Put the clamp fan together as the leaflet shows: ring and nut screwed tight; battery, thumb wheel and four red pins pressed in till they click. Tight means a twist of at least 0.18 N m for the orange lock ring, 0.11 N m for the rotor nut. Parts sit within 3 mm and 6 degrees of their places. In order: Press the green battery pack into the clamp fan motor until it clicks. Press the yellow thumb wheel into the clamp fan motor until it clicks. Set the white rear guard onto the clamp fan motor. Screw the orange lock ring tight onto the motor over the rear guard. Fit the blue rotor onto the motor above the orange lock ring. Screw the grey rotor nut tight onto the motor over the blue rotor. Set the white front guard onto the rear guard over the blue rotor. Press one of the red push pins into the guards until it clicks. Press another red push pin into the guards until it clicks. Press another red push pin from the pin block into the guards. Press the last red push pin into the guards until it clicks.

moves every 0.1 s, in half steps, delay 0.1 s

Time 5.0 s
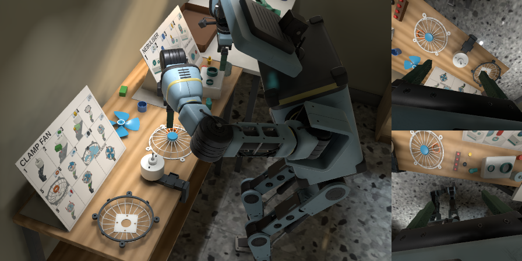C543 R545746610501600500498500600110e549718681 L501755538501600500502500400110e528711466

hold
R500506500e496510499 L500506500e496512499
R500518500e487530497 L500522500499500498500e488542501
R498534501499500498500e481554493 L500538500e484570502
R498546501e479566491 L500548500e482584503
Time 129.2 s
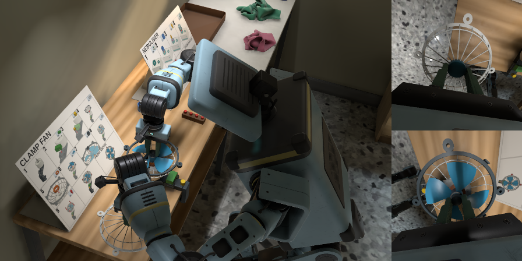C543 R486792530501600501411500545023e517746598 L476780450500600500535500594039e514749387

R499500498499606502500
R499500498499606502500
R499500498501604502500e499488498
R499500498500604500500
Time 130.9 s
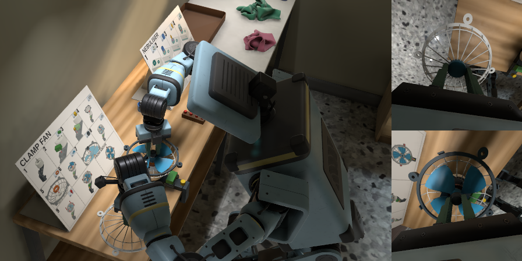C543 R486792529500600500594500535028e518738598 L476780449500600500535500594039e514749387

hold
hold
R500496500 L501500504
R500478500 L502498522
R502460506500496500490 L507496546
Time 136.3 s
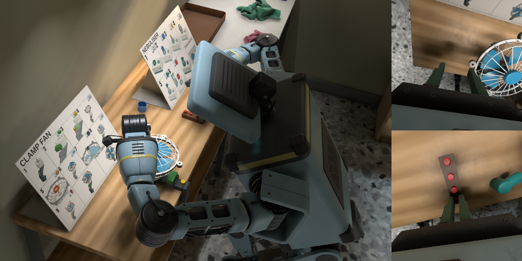C543 R534819609500600500541500591011e596757653 L473784487500600500535500594053e497744413

L463510400
L463510400
L464512402e537506440
L468512407
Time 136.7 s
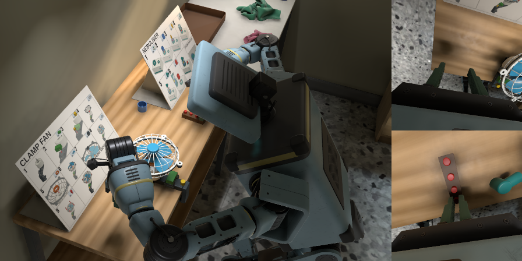C543 R534819609500600500541500591011e596757653 L465786466500600500535500594053e504747399

L475516426
L483522453
L490518478
L496510493
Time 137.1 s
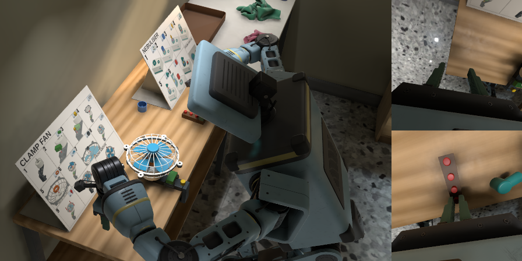C543 R534819609500600500541500591011e596757653 L460790452500600500535500594053e508749393

hold
hold
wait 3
L501498502
hold
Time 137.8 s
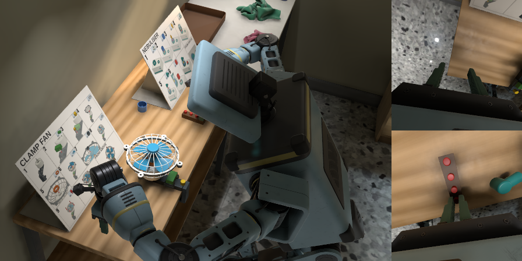C543 R534819609500600500541500591011e596757653 L460791452500600500535500594053e508750393

L501500502
hold
hold
R500484500
R498468501
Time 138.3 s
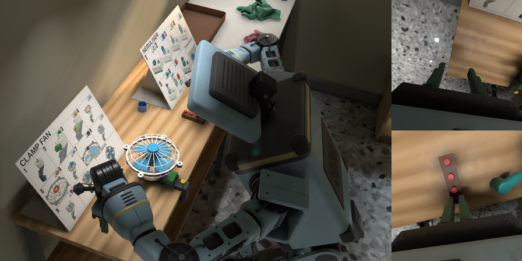C543 R534818609500600500541500591011e596757653 L460791452500600500535500594053e508750393

R496456493
R493452477500498500500
R485452448e446482499 Le499500498
R478456421500498500500e411476494
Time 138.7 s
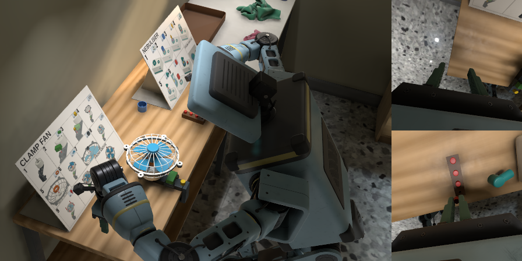C543 R532808604500600500541500591011e591755653 L460791452500600500535500594053e508750393

R473462406500498500500e395474488
R474466401e385474476
R474466401498498501500e388472465
R474466401e389468454
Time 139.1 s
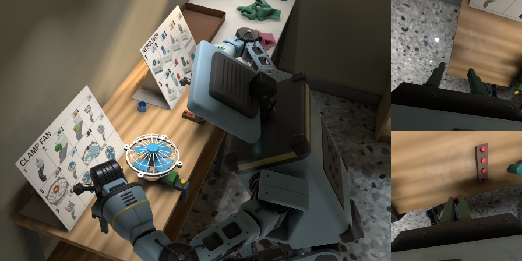C543 R527800583500600501539499592011e566749648 L460791452500600500535500594053e508750393

R474468399498498501500e391468446
R474468399e397464436
R474466401498496501500
R474466401
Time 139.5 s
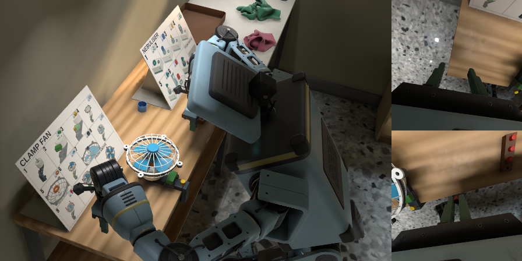C543 R521793562500600501538499593011e544741634 L460791452500600500535500594053e508750393

R474468401
R474468401498498499500
R474468401e441466411
R474470401500498500500
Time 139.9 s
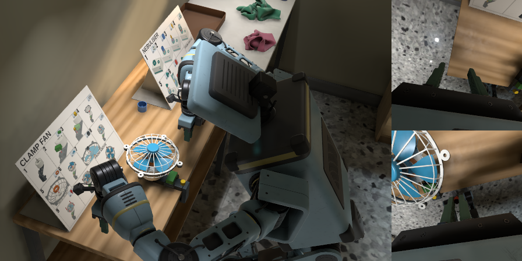C543 R516786540501600500536500593011e528734615 L460791452500600500535500594053e508750393

R475480405
R477492411498498501500
R483510438
R491520467498498501500
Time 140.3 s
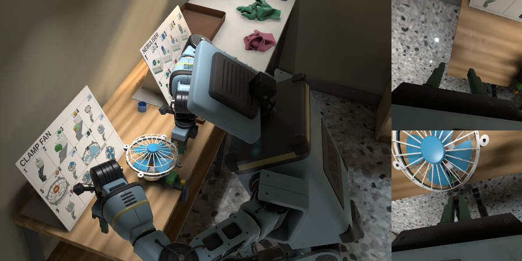C543 R511784522501600501535499594011e520732598 L460791452500600500535500594053e508750393

R497516488
R499506496
hold
hold
R500510500
